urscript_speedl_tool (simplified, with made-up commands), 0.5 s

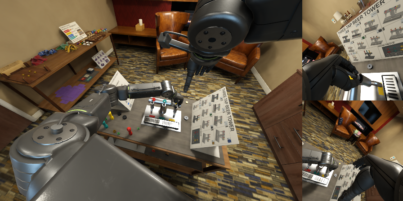R 126 205 258, 0 100 0, 49 0 87, 81, tips 13 -10 103, 18 89 104, 3 90 105, -11 90 102, -24 88 86. L 173 544 414, 1 100 1, -92 1 -38, 9, tips 13 -26 104, 20 -49 106, 6 -48 105, -8 -36 47, -18 -35 42. Base. Camera 774, 0 77 64, 100 0 0

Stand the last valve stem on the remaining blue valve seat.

right: speedl(in_tool([0.000, 0.000, 0.000, 0.00, 0.00, 0.00]), a=5)
right: rq_move(0)
right: set_thumb([0.000, 0.000, 0.000])
right: set_index([0.000, 0.000, 0.000])
right: set_middle([0.000, 0.000, 0.000])
right: set_ring([0.000, 0.000, 0.000])
right: set_little([0.000, 0.000, 0.000])
left: speedl(in_tool([0.000, 0.001, 0.016, 0.00, 0.00, 0.00]), a=5)
left: rq_move(255)
left: set_thumb([0.000, 0.000, 0.000])
left: set_index([0.000, 0.000, 0.000])
left: set_middle([0.000, 0.000, 0.000])
left: set_ring([0.000, 0.000, 0.000])
left: set_little([0.000, 0.000, 0.000])
set_base([0.000, 0.000, 0.000])
